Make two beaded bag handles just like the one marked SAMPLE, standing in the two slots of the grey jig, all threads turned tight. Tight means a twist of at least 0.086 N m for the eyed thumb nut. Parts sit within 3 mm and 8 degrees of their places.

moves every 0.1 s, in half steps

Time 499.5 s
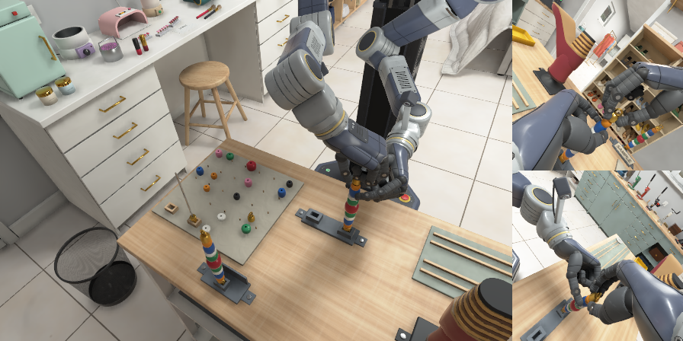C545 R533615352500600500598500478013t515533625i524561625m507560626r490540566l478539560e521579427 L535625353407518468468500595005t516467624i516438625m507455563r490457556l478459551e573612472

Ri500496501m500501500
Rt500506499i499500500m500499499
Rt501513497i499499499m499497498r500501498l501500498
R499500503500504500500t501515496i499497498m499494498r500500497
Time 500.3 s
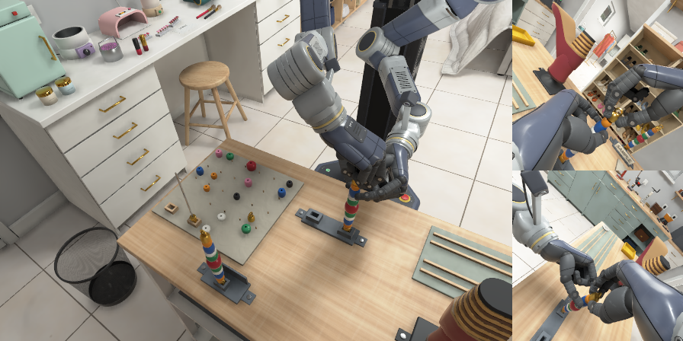C545 R533615352500600500586500449010t515534625i524560625m506559625r490540561l479539556e525591432 L534625353407518468468500595005t516467624i516438625m507455563r490457556l478459551e573612472

R503500503500590500500t501512496i499495498m500494497r500500497l500500498
R503500501501592502500t501513496i499494498m500493497l500500498
R501498502501594502500r500501497l500500498
R501498502500596500500l500501498
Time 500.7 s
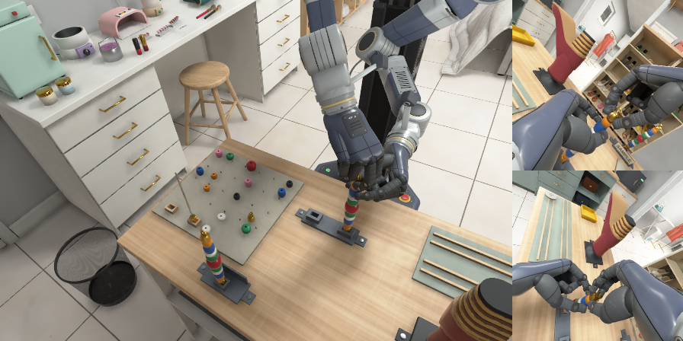C545 R533615353500600500532500405010t515534624i524560625m506559625r490540558l479539553e534605440 L534625353407518468468500595005t516467624i516438625m507455563r490457556l478459551e573612472

R503498501500594500500
R503498501501594502500
R503498501501596502500r499501499l500501499
R502498499501596502500
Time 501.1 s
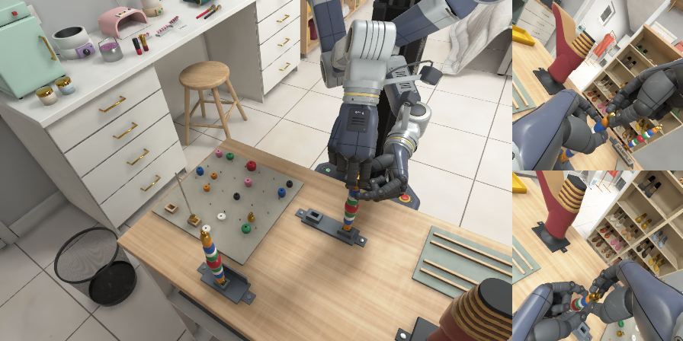C545 R533615353501600500461500408010t515534624i524560625m506559625r490541557l479540552e542607442 L534625353407518468468500595005t516467624i516438625m507455563r490457556l478459551e573612472

R502498499501594502500
R503498501501594502500t500513496r500502499l500501499
R503498501501592502500
R501498502501588502500
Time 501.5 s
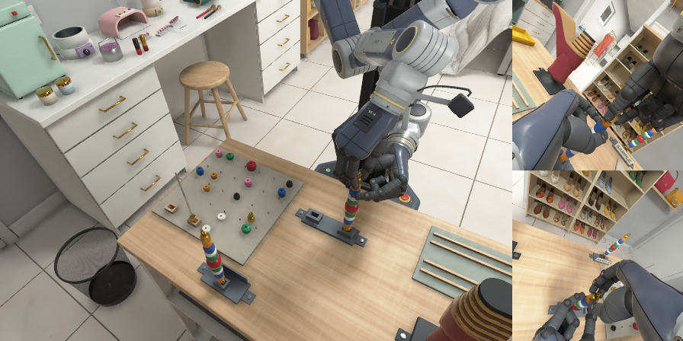C545 R534615352500600500410500457010t515534624i524559625m506559625r490543556l478542551e548596436 L535625353407518468468500595005t516467624i516438625m507455563r490457556l478459551e573612472

R501498502501576502500
R501498502500558500500t501512496i499495498m500494497
R499498503500534500500t500505498i499498499m500497499
R500498504500514500500t500499500i500501500m500501500
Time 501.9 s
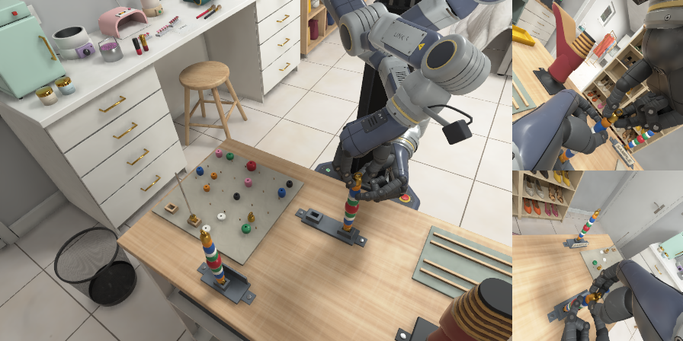C545 R534615352499600500400499500010t515534624i524559625m506559625r490543555l478542550e549578429 L535625353407518468468500595005t516467624i516438625m507455563r490457556l478459551e573612472

Rt500499500i500502500m500502500
Rt500498500i500503500m500503500
Rt500497500i500504500m500504500
Rt500495500i500505500m500504500r500499502l500499501
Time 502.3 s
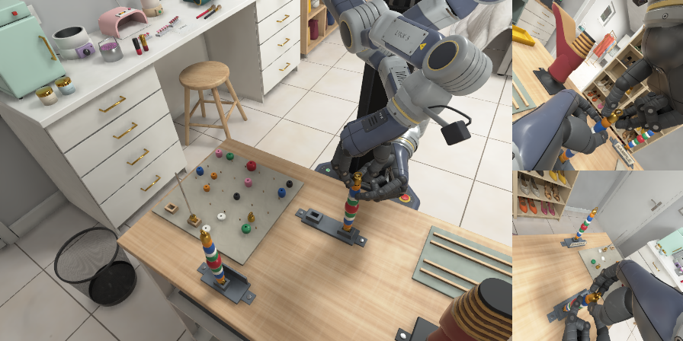C545 R534615352500600500400500501016t515531625i524563625m506562625r490543555l478542550e549577429 L535625353407518468468500595005t516467624i516438625m507455563r490457556l478459551e573612472

Rt500497500i500502500m500503500r500498506l501498505
Ri500501500r500499504l500499504
Rr500499507l500500504
Rr500499505l501499504
